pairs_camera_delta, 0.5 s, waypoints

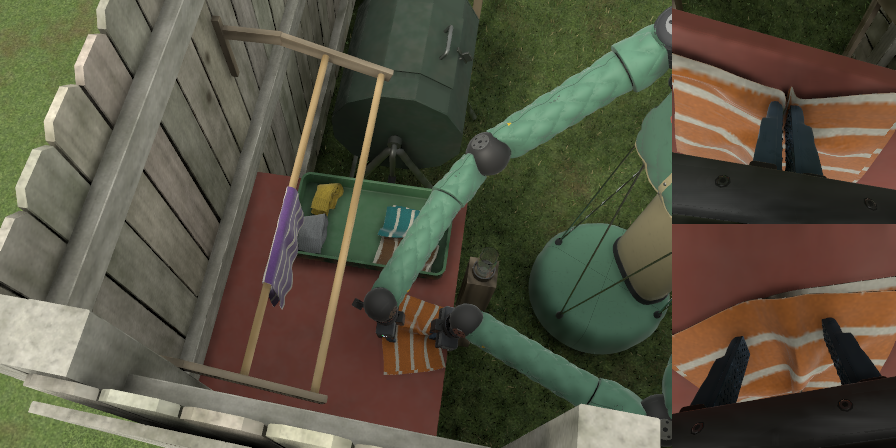R 167 298 1821, 25 42 87, 17 -91 39, 65. L 282 319 1814, -27 33 91, -18 91 -38, 5. Base. Camera 1820, -8 -41 -91

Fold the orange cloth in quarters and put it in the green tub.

R: position x=+0 y=+0 z=+0 | L: position x=+1 y=+1 z=+3 rotation rx=-0.1 ry=+0.4 rz=-0.2 grip=-5 | base forward=+0 left=+0 turn_left=+0.0
